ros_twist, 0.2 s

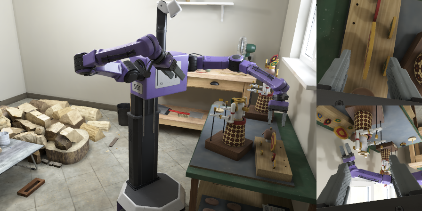R 430 -219 490, 7 74 -67, -99 -2 -13, 61. L 674 313 207, 28 -42 -86, -83 -55 0, 57. Base. Camera 1241 -988 750, -73 60 -34, 63 78 3

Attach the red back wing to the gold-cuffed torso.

right_twist: {linear: {x: 0.000, y: 0.000, z: 0.000}, angular: {x: 0.00, y: 0.00, z: 0.00}}
right_gripper: {position: 0.061}
left_twist: {linear: {x: 0.029, y: -0.057, z: -0.110}, angular: {x: 0.00, y: 0.00, z: -0.04}}
left_gripper: {position: 0.030}
cmd_vel: {linear: {x: 0.000, y: 0.000}, angular: {z: 0.00}}
